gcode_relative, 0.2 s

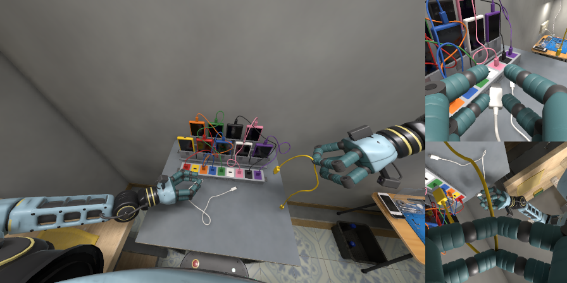R 332 -202 329, -16 78 -60, -84 21 50, 0, tips 19 -3 107, 19 5 108, -19 5 108, -19 -5 108. L 358 101 141, 56 -80 -21, -82 -57 0, 14, tips 19 15 132, 19 -15 131, -19 -14 133, -19 14 132. Base. Camera 130 10 623, 66 8 -75, 13 -99 0

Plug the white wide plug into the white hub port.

T1 G91 G1 X0.1 Y0.6 Z-0.4
